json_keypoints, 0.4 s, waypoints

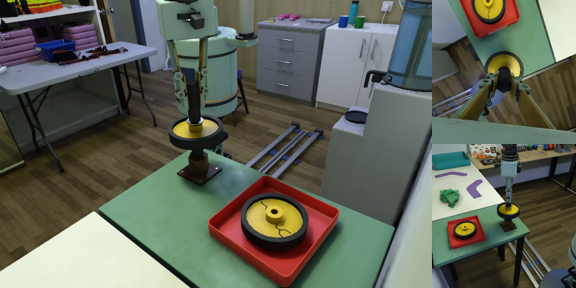R 456 354 248, 0 0 -100, 83 -56 0, 30. Camera 979 869 553, -65 -55 -53, -62 78 -5
{"arm": {"points": [455.8, 354.6, 368.2, 435.2, 368.4, 248.2, 476.6, 340.4, 248.3]}}

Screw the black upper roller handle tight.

{"arm": {"points": [455.8, 355.1, 369.2, 428.1, 373.0, 249.2, 483.5, 336.6, 249.2]}}
